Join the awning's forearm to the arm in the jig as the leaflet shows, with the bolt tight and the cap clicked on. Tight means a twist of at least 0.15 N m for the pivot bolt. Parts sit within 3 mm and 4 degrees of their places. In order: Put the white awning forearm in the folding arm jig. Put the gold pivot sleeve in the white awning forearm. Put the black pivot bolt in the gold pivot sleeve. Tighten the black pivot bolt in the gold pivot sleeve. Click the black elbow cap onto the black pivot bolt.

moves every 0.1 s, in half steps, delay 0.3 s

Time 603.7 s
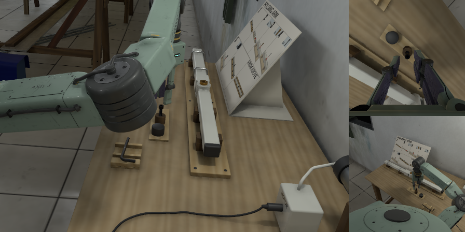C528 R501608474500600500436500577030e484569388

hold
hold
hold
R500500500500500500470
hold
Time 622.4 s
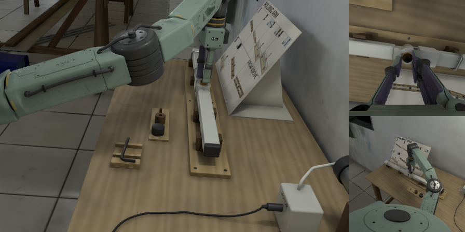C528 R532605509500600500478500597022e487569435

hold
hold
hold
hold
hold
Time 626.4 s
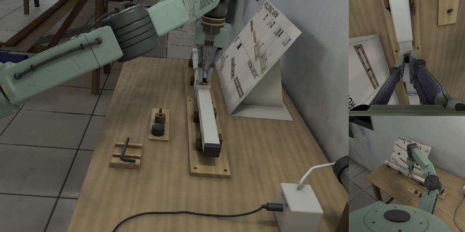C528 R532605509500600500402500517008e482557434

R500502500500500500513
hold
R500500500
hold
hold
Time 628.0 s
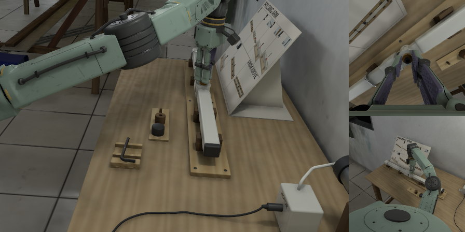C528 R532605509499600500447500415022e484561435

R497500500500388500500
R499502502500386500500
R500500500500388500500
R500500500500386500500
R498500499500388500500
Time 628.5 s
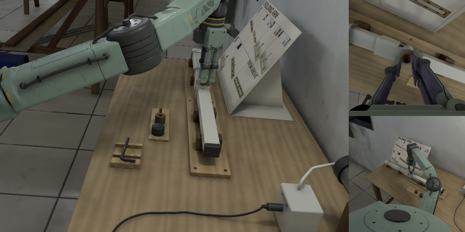C528 R531605509500600500545500411022e485564434

R498500499500386500500
R501500498500386500500
R500500500500386500500
R500500500500388500500
R500500500500388500500
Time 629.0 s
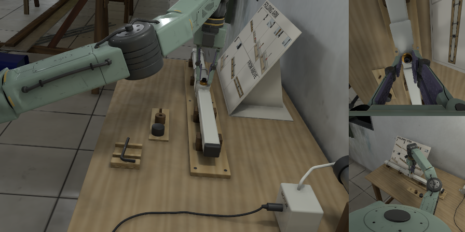C528 R531605509500600500599500489022e486566434

R501500498500386500500
R501500498500388500500
R500500500500388500500
R500500500500388500500
R500500500500388500500
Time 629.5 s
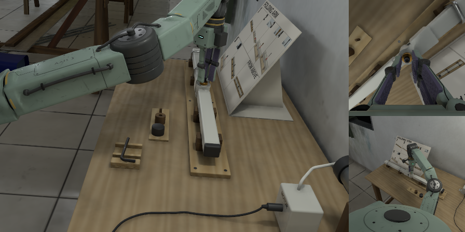C528 R531605509500600500561500579022e486568434

R502500501500410500500
R502500501500454500500
R500500500
hold
R500500500500500500478
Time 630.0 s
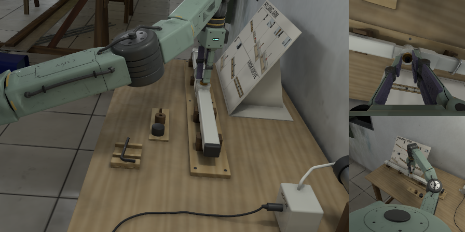C528 R532605509500600500472500596022e487569434

R500500500
hold
hold
hold
hold
hold
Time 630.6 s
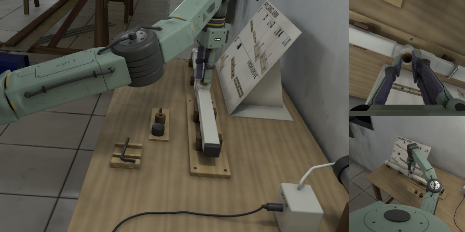C528 R532605509500600500466500594022e487569434

hold
hold
hold
hold
hold
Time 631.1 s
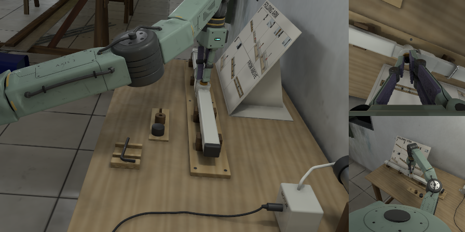C528 R531605509500600500466500594010e487569435

hold
hold
R500500500498546499500
R500500500498590499500
R500500500500612500500
R500500500500614500500
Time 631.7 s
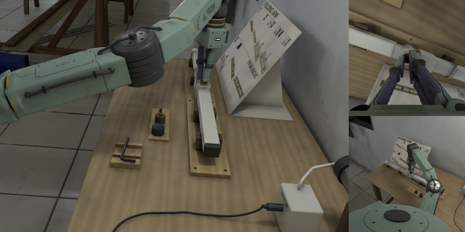C528 R531605509499600500466500594009e487570434

R500500500500612500500
R500500500500612500500
R500500500500612500500
R502500501500612500500
R502500501500614500500
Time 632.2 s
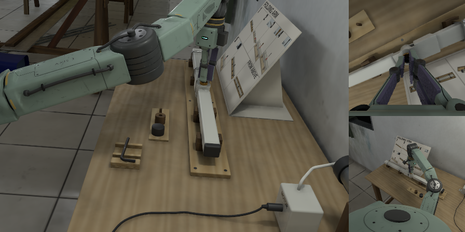C528 R531605509500600500553500585008e486568434

R502500501498616499500
R502500501498612499500
R502502501500612500500
R502502501500614500500
R503502500500616500500
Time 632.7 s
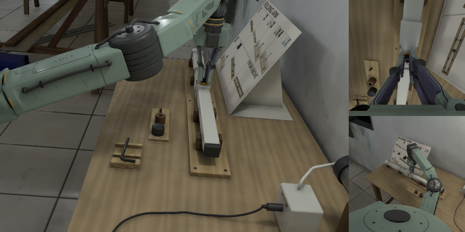C528 R531605509500600500600500500008e486566434

R503502500500612500500
R503502500500614500500
R503502500500612500500
R503502500500612500500
R503502500500612500500
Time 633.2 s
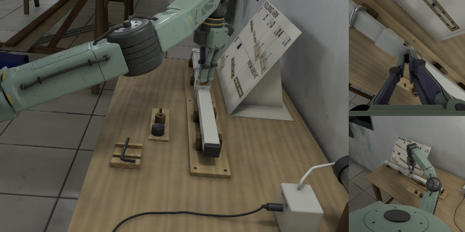C528 R531605509500600500561500421008e485564434

R503502500500612500500
R503502500500614500500
R503502500500614500500
R501502498499614502500
R501502498499614502500
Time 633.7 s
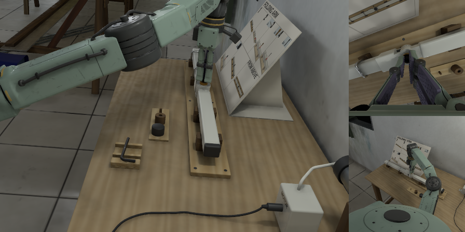C528 R531605509500600500457500410008e484561434

R501502498500614500500
R501502498500608500500
R501502498500568500500
R501502498500528500500
hold
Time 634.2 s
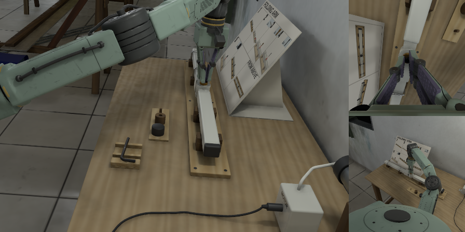C528 R532605509500600500401500488008e483558434

hold
R502502501498500499514
R502502501498500499513
hold
hold
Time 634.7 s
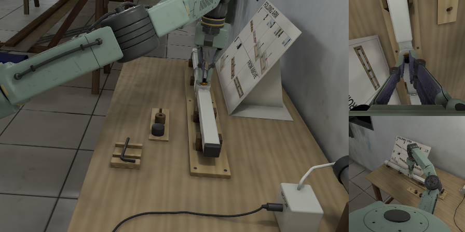C528 R532605509500600501402500519008e482557434

R498498499500492500500
R500498500500454500500
R500500500500414500500
R499500502500394500500
R499500502500386500500
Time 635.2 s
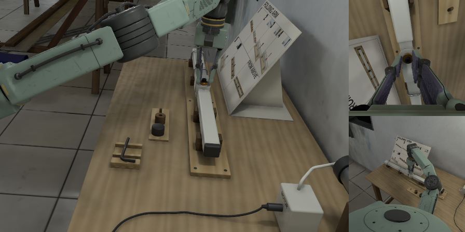C528 R532606509500600500401500517022e482558434

R499500502499388502500
R500502500500386500500
R499500502500384500500
R500500500500388500500
R499500502500386500500
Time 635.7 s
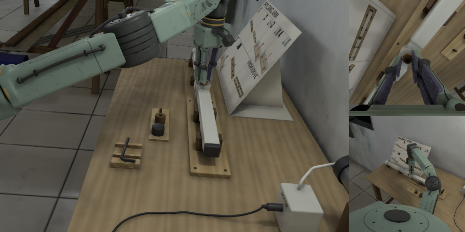C528 R532605509500600500424500435022e483560434

R500500500500386500500
R498500499500384500500
R498500499500388500500
R498500499500388500500
R500500500500386500500
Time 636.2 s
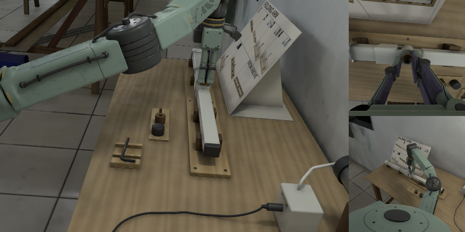C528 R532605509500600500516500401022e485563434

R500500500500386500500
R500500500500388500500
R498500499500386500500
R500500500500388500500
R501500498500386500500
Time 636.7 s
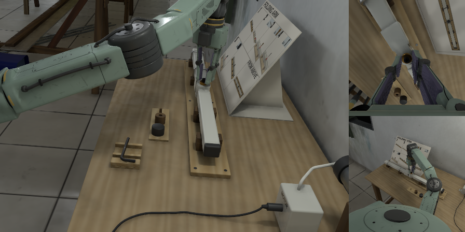C528 R531605509500600500587500451022e486566434

R501500498500386500500
R501500498500386500500
R500500500500388500500
R500500500500386500500
R500500500500388500500
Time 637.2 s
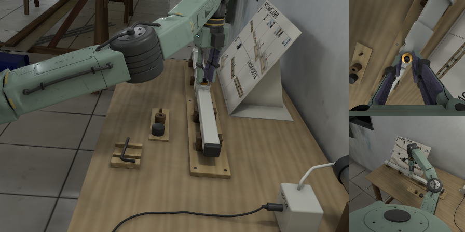C528 R531605509500600500582500557022e486568434

R500500500500386500500
R502500501500394500500
R502500501500432500500
hold
hold
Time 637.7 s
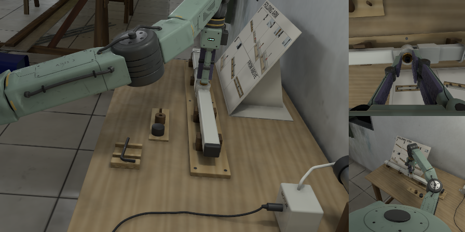C528 R531605509500600500496500600022e487569434

R500500500500500500478
hold
hold
hold
hold
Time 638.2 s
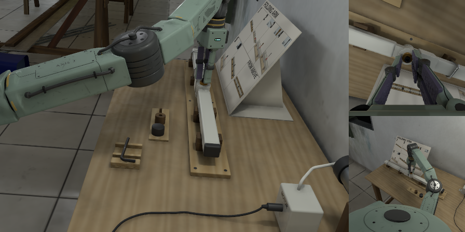C528 R532605509500600500467500594022e487570434

hold
hold
hold
hold
hold
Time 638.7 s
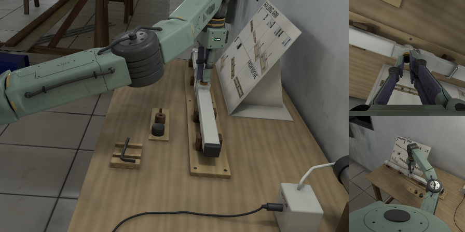C528 R532605509500600500467499594011e487570435

R501500498498542499500
R500500500498586499500
R500500500498610499500
R500500500501610498500
R500500500501610498500
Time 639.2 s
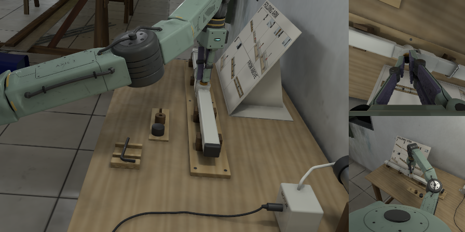C528 R531605509499600500475500597009e487570434

R500500500500610500500
R502500501500608500500
R502500501500606500500
R502500501500608500500
R502500501500610500500
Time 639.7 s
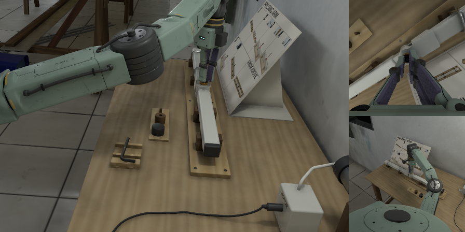C528 R531605509500600500566500575008e486568434

R502500501500608500500
R502500501500608500500
R502500501500608500500
R502500501500608500500
R503500500500610500500
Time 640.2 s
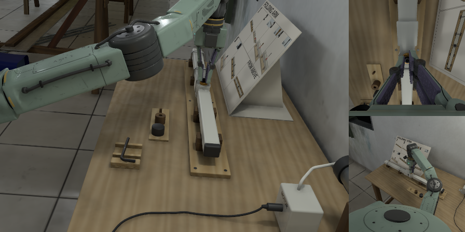C528 R531605509500600500599500489008e486566434

R503500500500608500500
R503502500500608500500
R503502500500608500500
R503502500500608500500
R503502500500610500500
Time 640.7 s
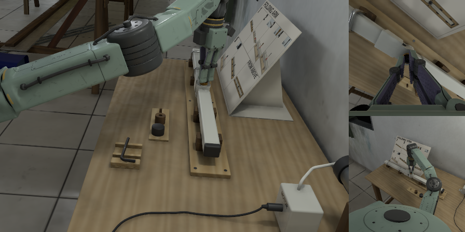C528 R531605509500600500556500417008e485564434

R503502500500608500500
R503502500500608500500
R503502500500608500500
R501502498500608500500
R501502498500608500500
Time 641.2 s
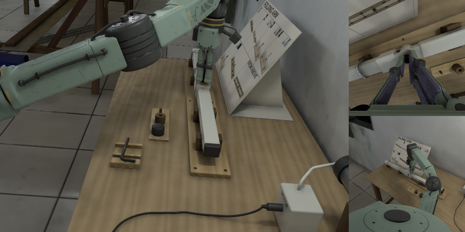C528 R531606509500600500455500411008e484562434

R501502498500604500500
R502502501499568502500
hold
R502502504500506500500
hold
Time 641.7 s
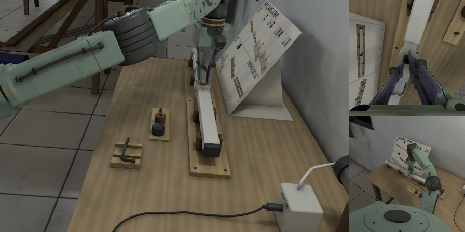C528 R532605509500600500401500483011e483559434

hold
R503502502501534498500
R502502501501566498500
R502502501501554498500
R503502500500524500500
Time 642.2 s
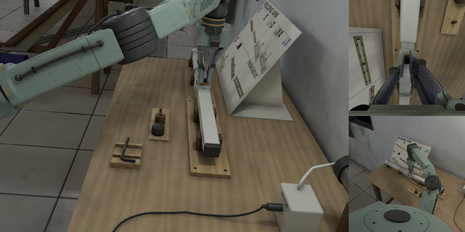C528 R532605509499600500400499496010e483559435

hold
hold
R502502501500500500513
hold
hold
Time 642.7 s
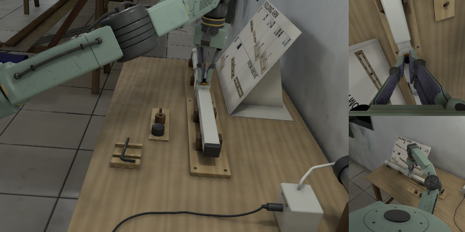C528 R532605509500600500404500528009e482557434

hold
R498500499500492500500
R498500499500460500500
R500500500500426500500
R502500501500408500500
